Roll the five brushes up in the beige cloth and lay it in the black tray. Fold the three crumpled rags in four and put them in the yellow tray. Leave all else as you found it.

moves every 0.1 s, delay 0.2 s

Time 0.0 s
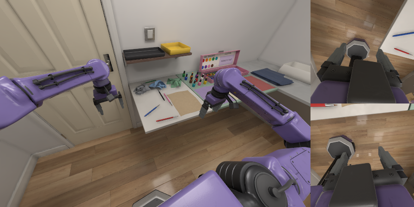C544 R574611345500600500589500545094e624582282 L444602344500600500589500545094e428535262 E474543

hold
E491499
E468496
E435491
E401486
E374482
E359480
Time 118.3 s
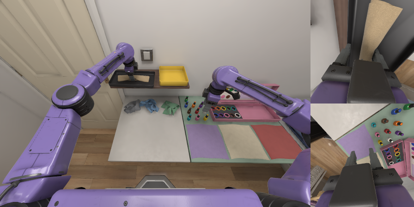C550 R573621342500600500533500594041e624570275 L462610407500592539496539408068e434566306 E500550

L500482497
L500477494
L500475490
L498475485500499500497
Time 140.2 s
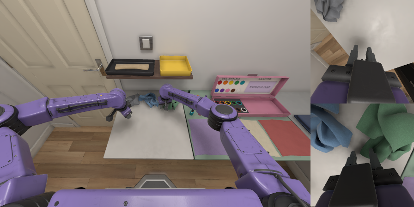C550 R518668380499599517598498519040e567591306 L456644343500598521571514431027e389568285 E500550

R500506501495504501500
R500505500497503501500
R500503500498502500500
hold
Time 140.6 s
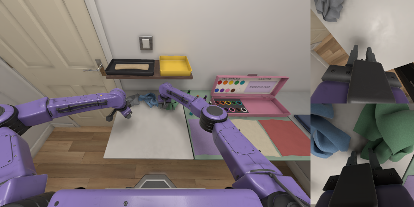C550 R518670381499599510599500512037e559593306 L456643343500598521571514431027e389568285 E500550

hold
hold
hold
R500501500500500500496
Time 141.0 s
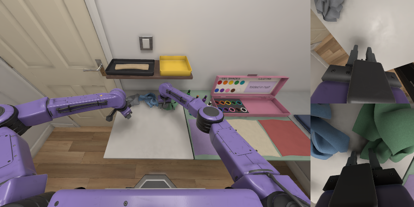C550 R518671381499600508599500510037e556593306 L456643343500598521571514431027e389568286 E500550

hold
hold
hold
R500501500500500501495
hold
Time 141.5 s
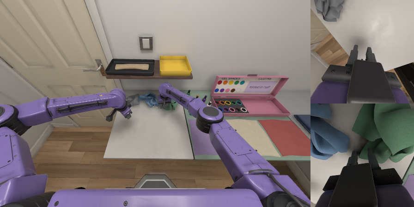C550 R518671381499600508599500510033e556593306 L456643343500598521571514431027e389568286 E500550

R500501500500500500495
hold
hold
hold
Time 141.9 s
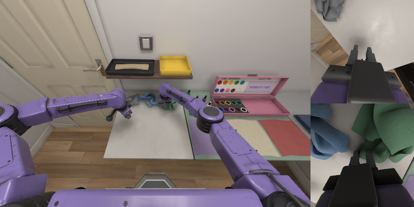C550 R518671381499600508599500510024e556593306 L456643343500598521571514431027e389568286 E500550

R500501500500500501495
hold
R500501500500500500495
hold
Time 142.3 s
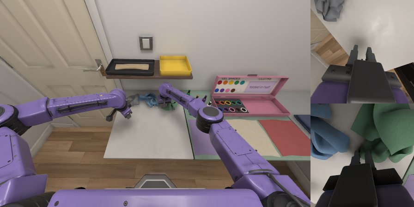C550 R518671381499600508599500510019e556593306 L456643343500598521571514431027e389568286 E500550

R500501500501500500496
hold
R500501500500500501497
hold
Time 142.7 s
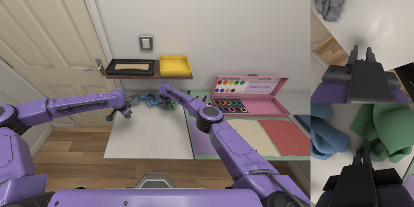C550 R518671381499600509599500510010e557593306 L456643343500598521571514431027e389568286 E500550

R499501500500500500505
hold
R500501500500500500497
hold
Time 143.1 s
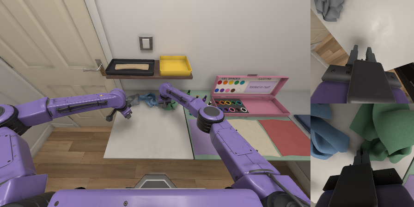C550 R518671381499600509599500510010e557593306 L456643343500598521571514431027e389568286 E500550

hold
hold
R500501500500500500497
hold
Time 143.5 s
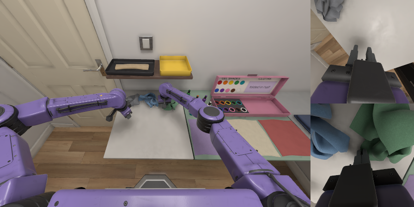C550 R518671381499600509599500510005e557593306 L456643343500598521571514431027e389568286 E500550

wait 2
R500499497500500500497
R500498494
R501496490
R501494485500499500500e527497501
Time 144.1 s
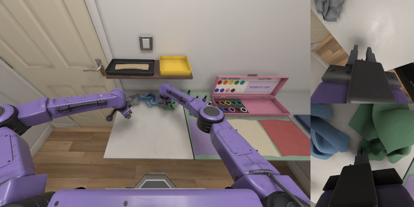C550 R518671381499600509599500510002e557593306 L456643343500598521571514431027e389568286 E500550

R500494477499495500500e532497500
R500495470498489499500e533497499
R501496465497485499500e532496498
R501496462497484499500e531495497
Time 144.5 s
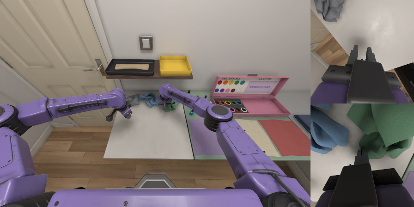C550 R518669376499600509599500512002e566592306 L456643343500598521571514431027e389568285 E500550

R501496461497484499500e527495497
R501497461497485499500e526497495
R501497461497486499500
R501498461497487499500
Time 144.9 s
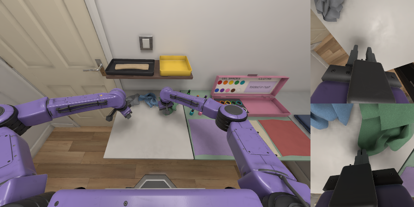C550 R518667364499600506596500529002e577590305 L456643343500598521571514431027e389568285 E500550

R500499461497488499500
R501499461497488499500e516499495
R500499462497488499500
R501500463498489499500
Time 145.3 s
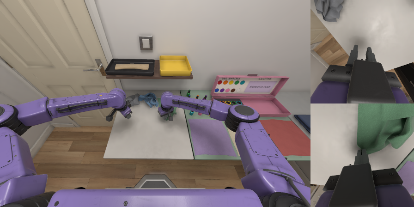C550 R518667351499600504590499544002e585588303 L456643343500598521571514431027e389568285 E500550

R501500468498491499500
R501500475498494499500
R500500485499496499500
hold
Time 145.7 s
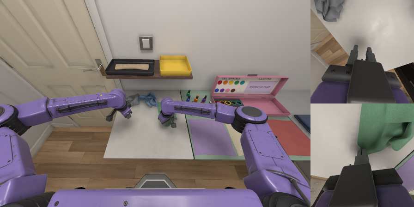C550 R518666338500600501583500555002e591588301 L456643343500598521571514431027e389568285 E500550

hold
hold
R500500499 L501500500500500500503
R500500493500498500500e503504498 L506502501499499500500
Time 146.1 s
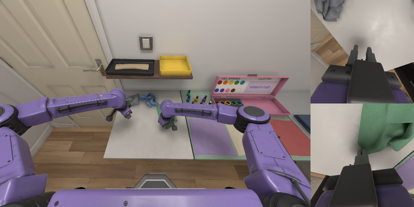C550 R518666334500600501581499558002e592587301 L456643343500598521571514431027e389568285 E500550

R500500485500497500500 L512505503498498500500
R500501474499494501500 L520509506496498500500
R501501466499492501500 L527512508495497500504
R501501460499491500500e512501494 L532514509495497500500
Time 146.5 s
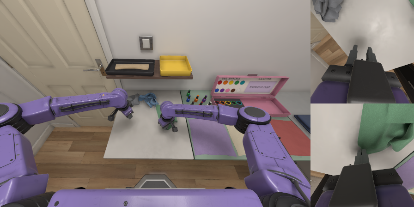C550 R518666331500600501580499560002e593588301 L458644343500598519572513432030e391568287 E500550

R501501459500491500500e511502494 L533514509495496500500
R500501458499491500500e508503495 L533514509495497499500
R500501460499491500500e509502495 L532513509495497499504
R500501465499492500500 L527512507496497499500
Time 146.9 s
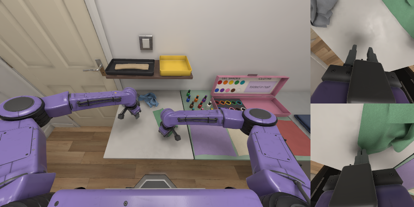C550 R519667318500600500573500568002e596588299 L468649346499599513575509434034e400569295 E500550

R500501473500493500500 L521510505497497499500
R500500484 L512505503
L505502501499500500500
hold
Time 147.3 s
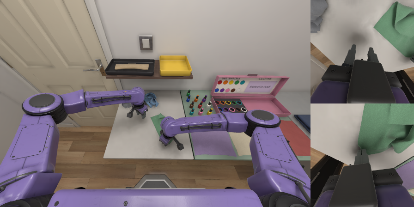C550 R519667306499600500567500574002e599588297 L477653349499600508577505437038e410571301 E500550

R500500499 L500500500500500500500
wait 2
L500500500
L504503501499498500500e504506502
L511509503499495500500
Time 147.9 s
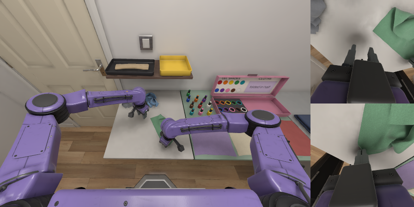C550 R519667305500600500566500575002e599588297 L478653349500600507577505437038e412572301 E500550

L522517506498490499500
R500500500 L531524508497484499500
L533527508496480499497
L529526506496478499500
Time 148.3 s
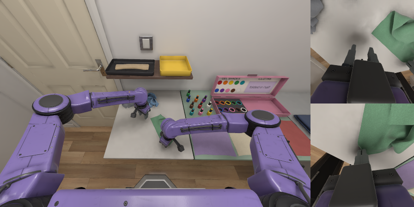C550 R519667305500600500566500575002e599588297 L483657351500600505582503443038e419575304 E500550

L521522504497482499500e526517504
L512517503498489499500
L506513502
L503512502
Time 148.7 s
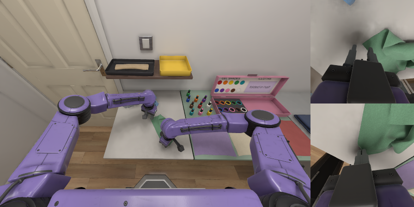C550 R518667305500600500566500575002e599588297 L491665352499600500592501461035e428579306 E500550

L502511501
L501509501
L501505500
hold
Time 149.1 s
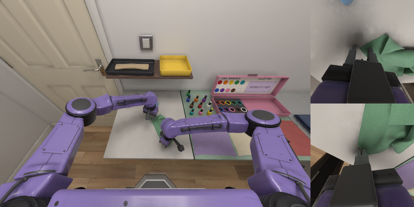C550 R519667305500600500566500575002e599588297 L493669353500600500594500465035e432583306 E500550

L500503500
hold
hold
R499500501 L500503500500500500496
R498500502 L500503500500500500492
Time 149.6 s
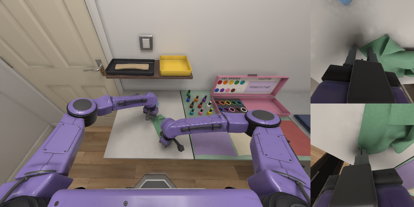C550 R519667305500600500566500575002e599588298 L493670354500600500594500465035e432583306 E500550

R497500503 L499502500500500501495
R497500503 L499502500500500501493
R497500503
R497500503 L499503500500500500495
